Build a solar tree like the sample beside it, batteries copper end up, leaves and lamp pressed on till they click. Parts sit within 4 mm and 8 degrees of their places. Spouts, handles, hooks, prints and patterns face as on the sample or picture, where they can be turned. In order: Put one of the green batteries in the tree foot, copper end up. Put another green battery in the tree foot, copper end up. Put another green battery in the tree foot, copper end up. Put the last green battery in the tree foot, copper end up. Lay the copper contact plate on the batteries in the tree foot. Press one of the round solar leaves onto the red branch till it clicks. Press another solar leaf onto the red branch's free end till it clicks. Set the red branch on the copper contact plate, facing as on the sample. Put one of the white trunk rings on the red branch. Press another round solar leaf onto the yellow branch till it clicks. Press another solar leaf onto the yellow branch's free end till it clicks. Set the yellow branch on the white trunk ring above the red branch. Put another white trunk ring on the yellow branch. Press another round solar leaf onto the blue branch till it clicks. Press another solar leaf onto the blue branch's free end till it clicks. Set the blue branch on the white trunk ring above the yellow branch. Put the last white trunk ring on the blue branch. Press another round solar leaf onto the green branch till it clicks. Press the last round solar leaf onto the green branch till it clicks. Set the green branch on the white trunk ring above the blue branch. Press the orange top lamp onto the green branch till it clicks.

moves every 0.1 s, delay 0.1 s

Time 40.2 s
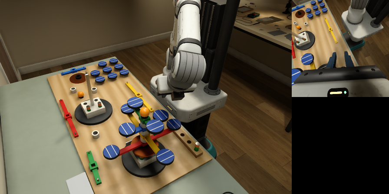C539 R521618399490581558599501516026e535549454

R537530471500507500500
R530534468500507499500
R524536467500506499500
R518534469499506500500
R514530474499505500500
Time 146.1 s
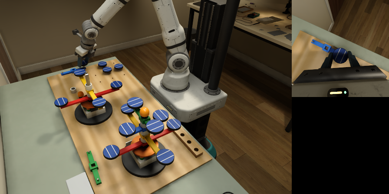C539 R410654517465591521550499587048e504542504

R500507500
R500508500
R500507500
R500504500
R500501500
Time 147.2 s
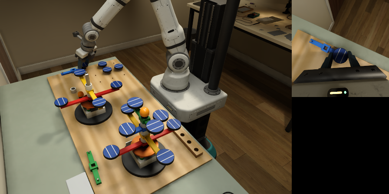C539 R410656517465591520550500587048e503542504

hold
hold
hold
hold
R500495500
R500487500
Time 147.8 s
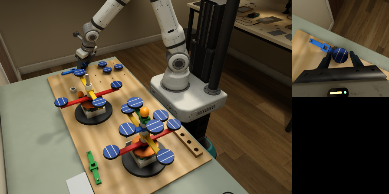C539 R411656517465591520550500587062e503542504

R508481499499503498500
R522480499497507495500
R535485502496510493500
R542492509495512493500
R541499514494511493500
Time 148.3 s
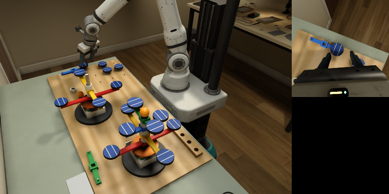C539 R421648517473594520558500581062e514538505

R535504515494510493500
R526507512496508494500
R518509509497506496500
R510507505498504498500
hold
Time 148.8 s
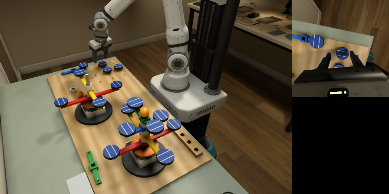C539 R435651524485598515570500571062e519537506

hold
R500500500
hold
R500503500
R499509501
R499515501
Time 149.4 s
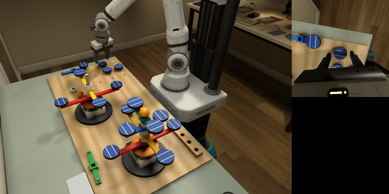C539 R436652524485598515571500571062e518538507

R500516500
R501513500
R501509500
R500505500
hold
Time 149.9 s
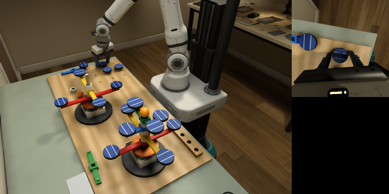C539 R436659524485598515571500571062e514539507

hold
hold
R500500500500500500460
R500500500500500500460
R500500500500500500460
R500500500500500500460
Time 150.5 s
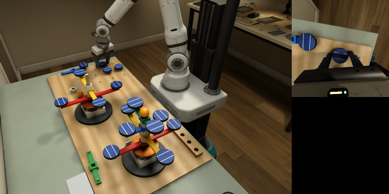C539 R436659524485598515571500571050e514539507

R500500500500500500490
R500500500500500500490
R500495500500501500490
R499488500500502500500
R496482499500506500500
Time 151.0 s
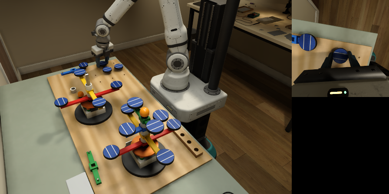C539 R436657524485598515572500570048e515538507

R492482497500512500500
R486484494500517499500
R481487492500519499500
R478490491500519500500
R478492491500519500500
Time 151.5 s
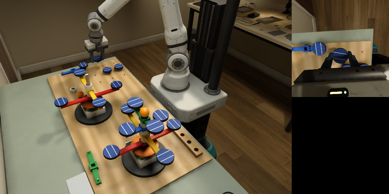C539 R428649521491598519588499547048e511539506

R478493491500520500500
R477494491500520500500
R477495490500520501500
R477495490500519501500
R477496490500519500500
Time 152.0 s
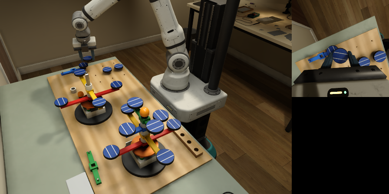C539 R416646516497598521599500513048e500543504

R476497490500519500500
R476498490500520500500
R477498490500520500500
R477498490500519500500
R477499490500519500500
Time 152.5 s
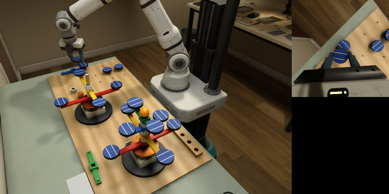C539 R404645511505598521598499478048e487550502

R477500489500520500500
R477501489500520500500
R476502489500519501500
R477504490500519501500
R479506491500518500500
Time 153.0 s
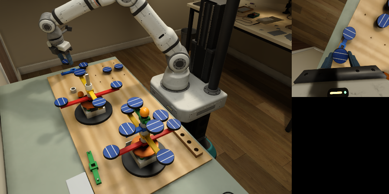C539 R392646505512598518584500446048e474559500

R483508492500516500500
R488509495500513500500
R494509497500510500500
R498507499500506500500
hold
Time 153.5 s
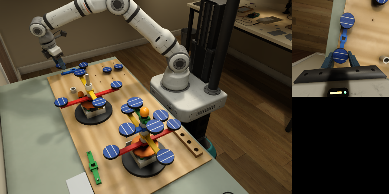C539 R386650503516598516571500429048e467565499

R500500500
hold
R500500500
R500504500
R501510500
R500513500
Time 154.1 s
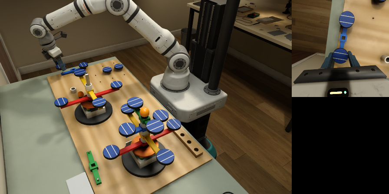C539 R386652503516598516570500429048e466566499

R500511500
R500509500
R501508500
R500508500
R500509500
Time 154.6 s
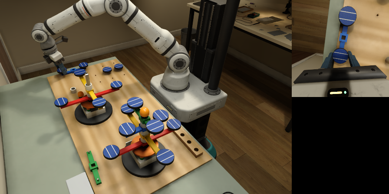C539 R387657503515598516571500429048e465567499

R500507500
R500503500499500500500
R500500500
hold
hold
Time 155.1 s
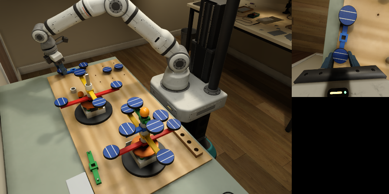C539 R387657503515598515571500429048e465567499

R500500500500500500514
hold
hold
hold
R500498500
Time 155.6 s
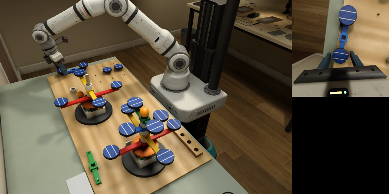C539 R386657502515598515571500429062e465567499

R500490500500501500500
R502482501500502500500
R512480507500507501500
R522483513500512500500
R526488515500514500500
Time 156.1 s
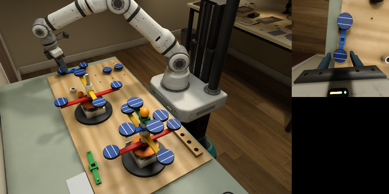C539 R391650505516598514564500423062e470562501

R524494513500513500500
R518500510500511500500
R512504507500508500500
R506504503
hold
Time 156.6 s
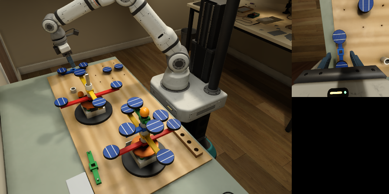C539 R399650510518598511550500413062e476557504

hold
hold
R500509500500500499476
R500517500
R499522500
R500519500
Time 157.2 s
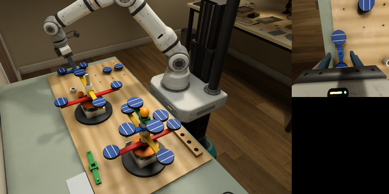C539 R399654510519598511550500413055e473559504

R501514500
R500509500
R500505500
hold
hold
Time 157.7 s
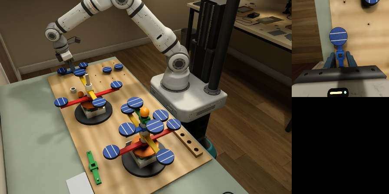C539 R399660510519598511550500413038e472560504

hold
R500499500500500500462
hold
hold
hold
hold
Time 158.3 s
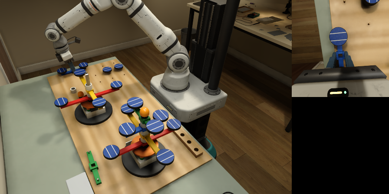C539 R399660510519598511550500413025e472560504

hold
R501495499
R502485497
R506475489
R512468478
R517465468
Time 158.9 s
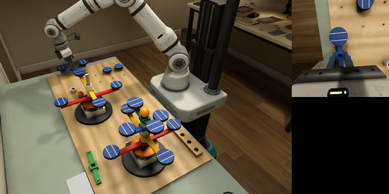C539 R401651505519598511550500413025e477556502

R520465462
R521466459
R522467458
R523468458
R523469458
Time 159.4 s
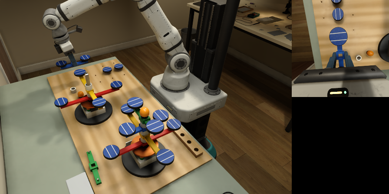C539 R412633484518598511550501413025e489549495

R522469457
R522470456
R523471456
R523471456
R523471456
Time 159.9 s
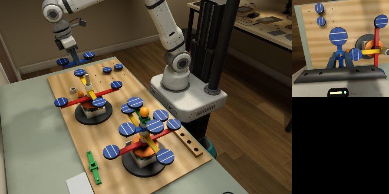C539 R424618462518598511550501413025e499545489

R523472455
R524474455
R524475455
R523478457
R520483461
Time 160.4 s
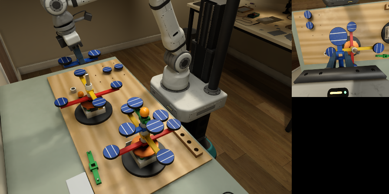C539 R436605438518598511550501413025e504544482

R516491470
R511499479
R506503487
hold
R501501499
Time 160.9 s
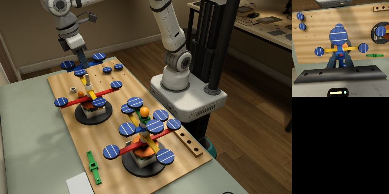C539 R441604428519598511550501413025e504545478

hold
hold
hold
R499507500
R499513501500501501500
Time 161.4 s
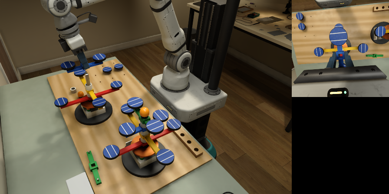C539 R441604428518598511550500413025e504545479

R499515501
R500512501
R500511500
R500511500
R500512500
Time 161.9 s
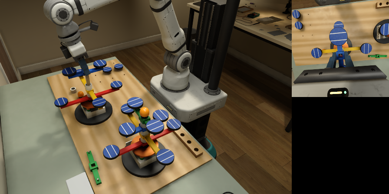C539 R441611428518598511549501413025e504545479

R500516501
R499518501
R500518501500500500500
R500516501
R500514501
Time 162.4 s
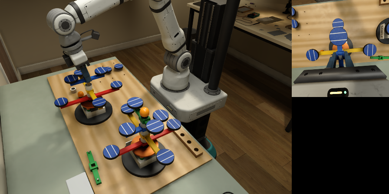C539 R441620428518598511549500413025e504545478

R500510501
R499507500
R499504500
hold
hold
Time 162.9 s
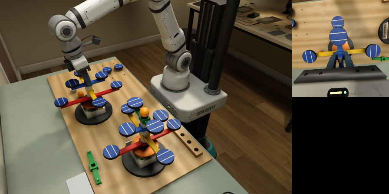C539 R441623428518598511549500413025e503546478

R500501501500500500514
hold
hold
hold
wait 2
R499494499
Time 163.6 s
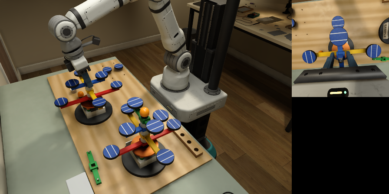C539 R441623429518598511549500413039e503546478

R496485498
R488476494500502500500
R476470490500504500500
R463471492500505500500
R455477500500505500500
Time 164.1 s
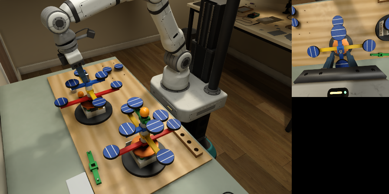C539 R434613426518598510546500411039e497549474

R455492514500505500500
R463512527500505500500
R473527537500505500500
R481535540500505500500
R487539540500505501500
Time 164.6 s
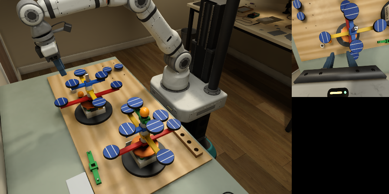C539 R415616437520598508538500407039e486555477

R491541539500505501500
R493542538500505501500
R494544537500505500500
R496542533501505500500
R497538527501505500500
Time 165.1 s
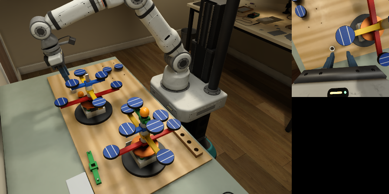C539 R411638457520598506529500404039e483554485

R498531519500504500500
R499525512
R500516506500501501500
hold
hold
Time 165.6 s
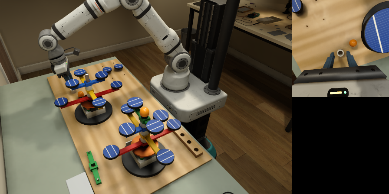C539 R411651464520598505525500403039e480556486

hold
hold
R500507500
R500514500
R500517500
R500515500
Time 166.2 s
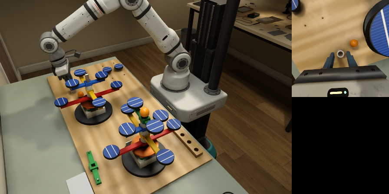C539 R411655464520598505525500403039e479557486

R501511500
R500508500
hold
hold
hold
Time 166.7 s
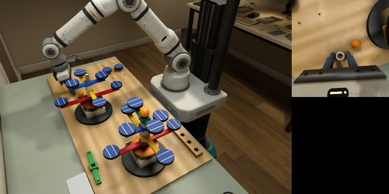C539 R411660464520598505525500403039e478558485

R501500500500500500461
hold
hold
R500499500
hold
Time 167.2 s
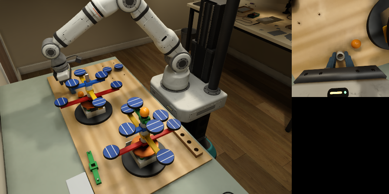C539 R411659464520598505525500403025e478558485

hold
R500498500
R500490500
R500479499500499500500
R500466495500497500500
R500456490500496500500
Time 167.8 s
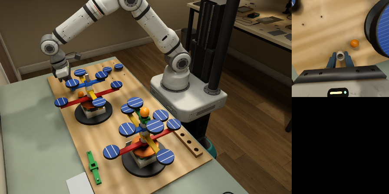C539 R411652463520598506526500404025e480556486

R502452483500495499500
R503451478500495499500
R506453472500495500500
R509455470500495500500
R514457468500494500500
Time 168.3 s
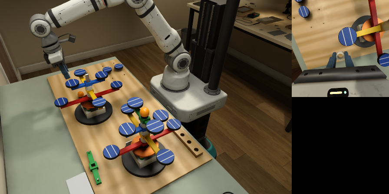C539 R413627451519598508535501406025e486553482

R518460467500494500500
R523462468500495500500
R527465469500495499500
R532467472500495499500
R537471475500495500500
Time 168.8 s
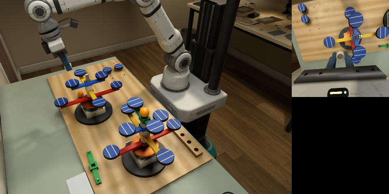C539 R425608435519598510544501410025e494550478

R538478481500496500500
R535487486500496500500
R525498492499497499500
R517505496499498499500
R509505499
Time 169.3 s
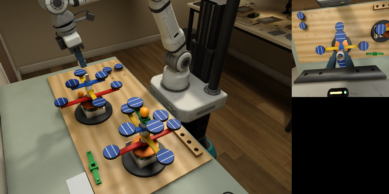C539 R440603428518598511549500413025e504545479

R503502499500499500500
R500500500
hold
R500501501
R500507501
R500514501
